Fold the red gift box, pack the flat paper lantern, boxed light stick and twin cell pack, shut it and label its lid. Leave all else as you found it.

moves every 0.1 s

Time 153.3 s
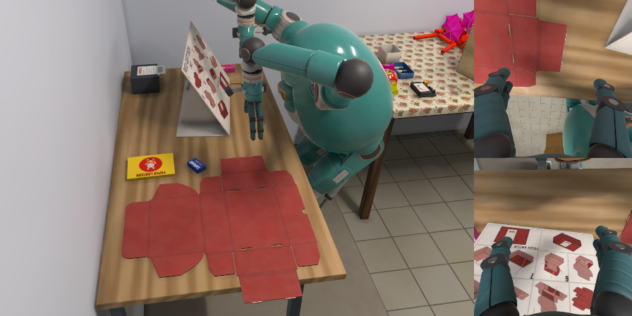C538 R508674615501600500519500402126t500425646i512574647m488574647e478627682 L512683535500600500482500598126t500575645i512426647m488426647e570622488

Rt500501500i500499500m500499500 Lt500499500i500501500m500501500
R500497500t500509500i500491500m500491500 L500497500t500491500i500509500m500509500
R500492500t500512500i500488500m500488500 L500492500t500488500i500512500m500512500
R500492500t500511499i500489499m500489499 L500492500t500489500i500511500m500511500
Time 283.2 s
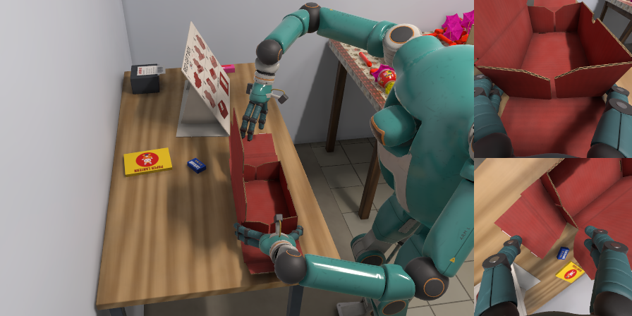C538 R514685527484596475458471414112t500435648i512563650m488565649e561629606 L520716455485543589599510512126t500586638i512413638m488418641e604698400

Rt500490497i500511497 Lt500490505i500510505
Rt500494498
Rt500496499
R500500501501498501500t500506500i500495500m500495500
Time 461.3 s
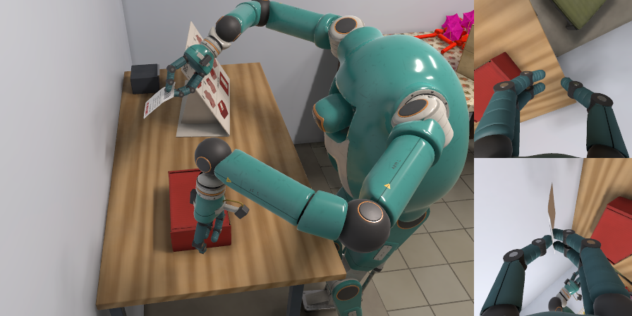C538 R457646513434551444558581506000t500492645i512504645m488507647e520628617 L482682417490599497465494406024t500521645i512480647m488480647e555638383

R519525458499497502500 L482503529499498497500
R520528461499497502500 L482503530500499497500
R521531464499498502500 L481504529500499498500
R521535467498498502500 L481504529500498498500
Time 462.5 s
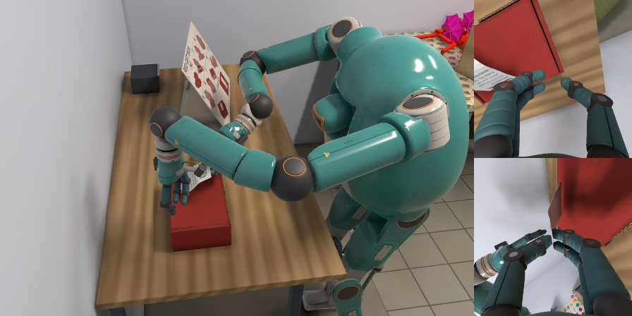C538 R480684479437544436552585507000t500492645i512504645m488507647e514664591 L462686448500600496470497405024t500521645i512480647m488480647e527639416

hold
hold
R499504500 L498503510
R499508500500499500500 L497505519
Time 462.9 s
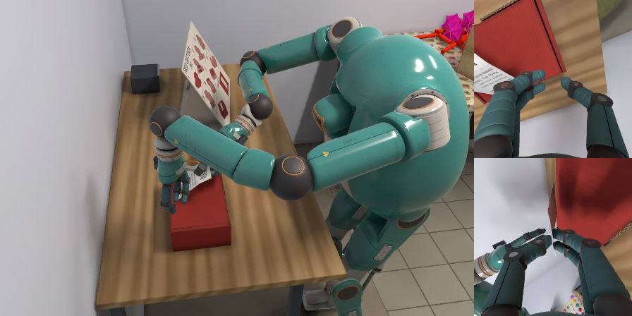C538 R480685479437545436553585507000t500492645i512504645m488507647e514664591 L462686451501600497470497405024t500521645i512480647m488480647e527639417

R501512501 L497506523
R503513502 L497505522
R506514501500500499500 L498503513
R507513501500500498500 L499501504
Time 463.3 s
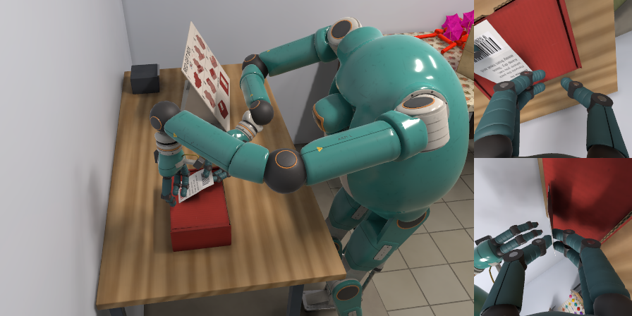C538 R481691480438545436554584508000t500492645i512504645m488507647e516667592 L461688458501600496470497405024t500521645i512480647m488480647e524640424

R506511501501500497500 L500500500
R505510500501500496500
R503506500
hold
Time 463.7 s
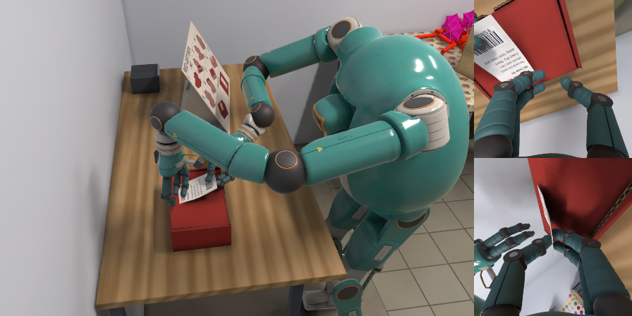C538 R483694480440548436557582508000t500492645i512504645m488507647e517669592 L461688458501600497470497405024t500521645i512480647m488480647e524640424

hold
hold
R499500499500501500500 L501502507
R497500498500503500500 L502504515
R497500498500504500500 L503506525
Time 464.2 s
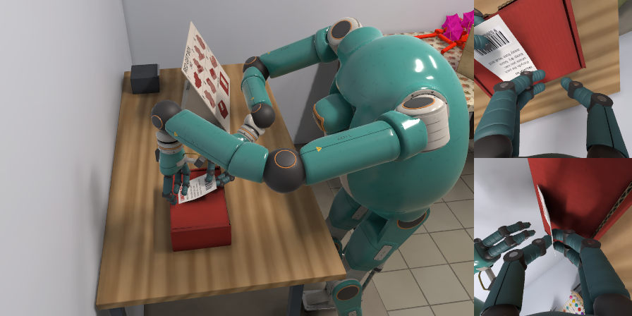C538 R483694480438548438557582507000t500492645i512504645m488507647e517669591 L461689461501600497470497405024t500521645i512480647m488480647e524641425

R497500498500503500500 L503507531
R498500499500502500500 L503508533500499501500e495501518
L503509531
L503510523500500500500
